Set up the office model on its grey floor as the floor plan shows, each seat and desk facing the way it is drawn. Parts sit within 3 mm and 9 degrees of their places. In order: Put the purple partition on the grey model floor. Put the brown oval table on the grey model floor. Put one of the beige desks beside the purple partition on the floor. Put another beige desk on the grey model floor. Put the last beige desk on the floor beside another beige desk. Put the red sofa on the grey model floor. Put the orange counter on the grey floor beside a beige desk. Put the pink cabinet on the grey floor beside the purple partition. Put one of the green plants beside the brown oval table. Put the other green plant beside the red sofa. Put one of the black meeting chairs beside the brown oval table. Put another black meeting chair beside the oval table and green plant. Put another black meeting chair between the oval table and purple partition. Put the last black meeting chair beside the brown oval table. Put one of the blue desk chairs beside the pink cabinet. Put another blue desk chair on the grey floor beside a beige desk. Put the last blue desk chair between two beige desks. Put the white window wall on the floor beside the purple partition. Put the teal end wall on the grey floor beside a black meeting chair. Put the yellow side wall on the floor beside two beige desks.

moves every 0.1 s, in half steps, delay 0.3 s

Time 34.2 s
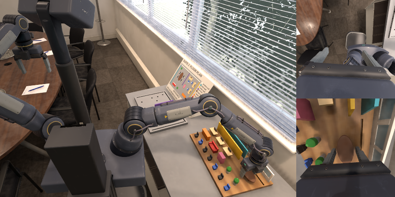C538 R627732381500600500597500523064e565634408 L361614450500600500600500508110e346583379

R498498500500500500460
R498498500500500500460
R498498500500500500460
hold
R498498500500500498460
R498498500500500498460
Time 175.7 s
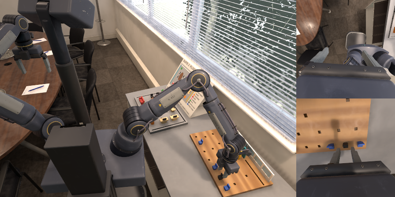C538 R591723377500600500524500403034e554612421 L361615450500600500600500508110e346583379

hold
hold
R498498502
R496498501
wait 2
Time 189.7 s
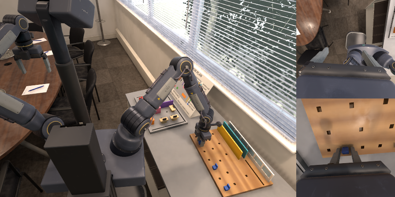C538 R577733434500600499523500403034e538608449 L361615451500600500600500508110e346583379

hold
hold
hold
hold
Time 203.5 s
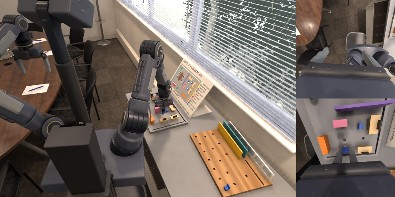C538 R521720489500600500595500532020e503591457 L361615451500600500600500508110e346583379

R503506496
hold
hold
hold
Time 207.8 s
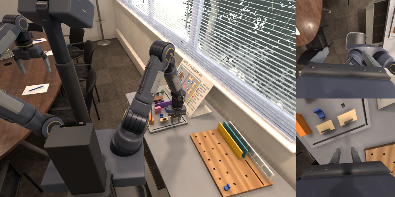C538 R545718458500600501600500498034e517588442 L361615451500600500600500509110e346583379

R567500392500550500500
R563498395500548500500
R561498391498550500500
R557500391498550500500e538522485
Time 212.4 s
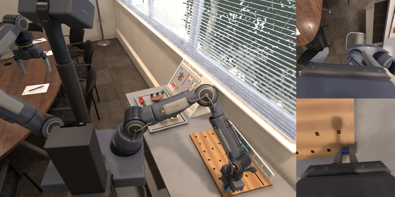C538 R594733363500600500524500403020e560622411 L361615450500600500600500508110e346583379

R498486500
R498472500
R495450507
R491426519
R482418544500498500500
R467434578502492500500
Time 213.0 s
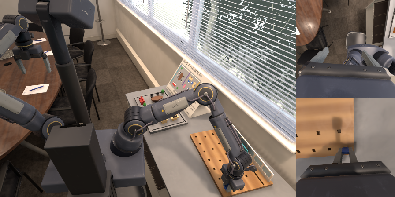C538 R594729363500600500524500403020e558618412 L361614450500600500600500508110e346583379

R456456603500482500500
R453478611500468500500e441442547
R452490617500458502500
R450496618500452502500
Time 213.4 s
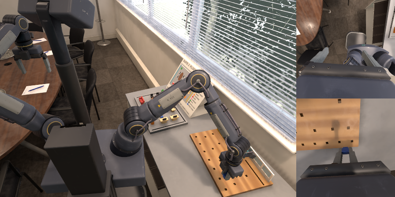C538 R589714376501600500528500404020e547602420 L361615450500600500600500509110e346583379

R452498615500450500500
R452498617502448500500
R452500617502448500500
R452500617500448500500
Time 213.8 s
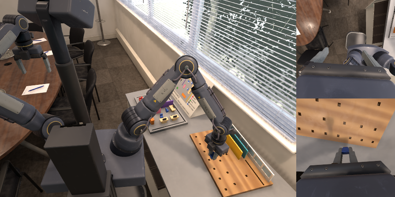C538 R578712401500600499557499418020e534592427 L361615451500600500600500508110e346583379

R452498617500448500500
R452498617500448500500
R452500615500450500500
R452500615500450502500
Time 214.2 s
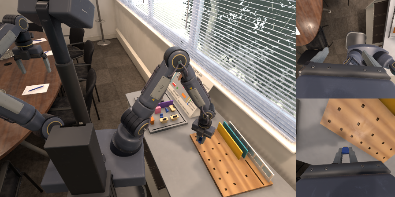C538 R568712427500600500584499446020e525587431 L361615450500600500600500508110e346583379

R452498615502450502500
R452498615502448500500e474506543
R452500617502448500500
R450502616500450500500
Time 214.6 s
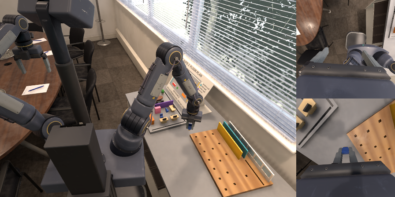C538 R558712452500600499598500482020e520587438 L361615451500600500600500508110e346583379

R452508615500458500500
R455518609502468500500
R459536597502478500500
R470554569
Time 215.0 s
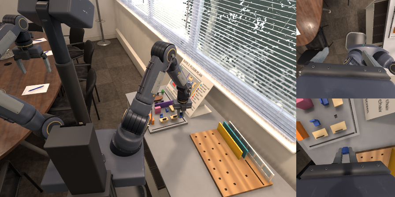C538 R547713478500600499598500520020e515590449 L361615451500600500600500508110e346583379

R482558542
R494546515
R500528502
hold
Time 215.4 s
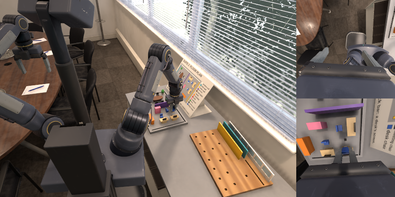C538 R539722497500600499595500532020e513600462 L361615451500600500600500508110e346583379

hold
hold
hold
hold
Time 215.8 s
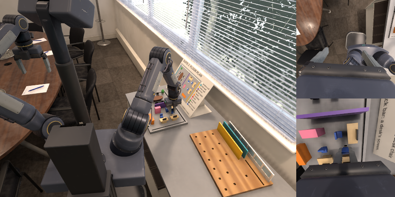C538 R539727498500600500595500532020e514602464 L361615451500600500600500508110e346583379

R501500496
hold
R501498496
hold
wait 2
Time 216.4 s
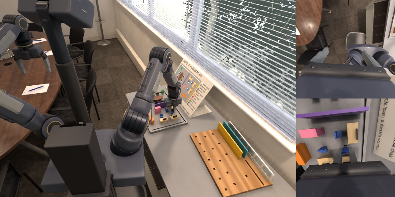C538 R539727497500600500595500532020e514602464 L361615451500600500600500508110e346583379

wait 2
R500504498
R500510498
R500512500
R500508500
R500508500
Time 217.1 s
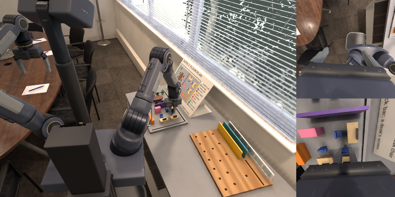C538 R539729497500600500595500532020e514603465 L361615451500600500600500508110e346583379

R500510498
R498516498
R498516498
R500510498
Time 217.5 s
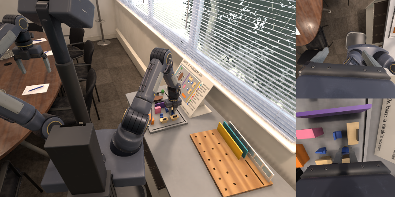C538 R539731497500600500595500532020e515605466 L361615451500600500600500508110e346583379

hold
hold
R500500498500500500510
R500500498500500500509
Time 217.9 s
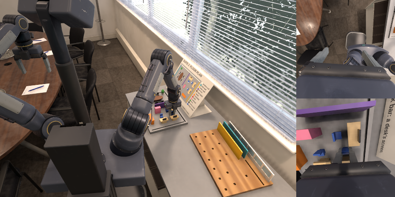C538 R539733497500600500595500532020e516606467 L361615451500600500600500508110e346583379

hold
hold
hold
hold
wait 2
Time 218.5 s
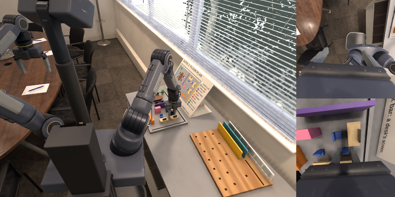C538 R539734497500600500595500532029e516607467 L361615451500600500600500508110e346583379

R500482500
R500462500
R498436498
R503416494e477448461
R527412477e491448448
R554426457e512460445
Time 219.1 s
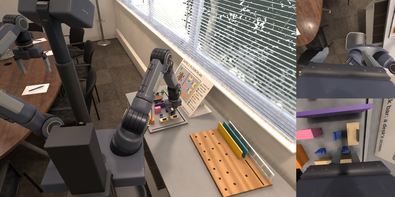C538 R539730498500600500595500532029e515604465 L361615451500600500600500508110e346583379

R581452438
R592480430500502500500
R597496428
R597498428500502500500
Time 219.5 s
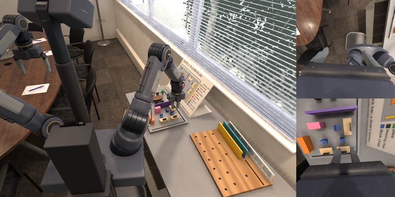C538 R547711491500600500595500532029e515592452 L361615451500600500600500508110e346583379

R595498428500504500500
R599498425
R595500426500504500500
R595500428
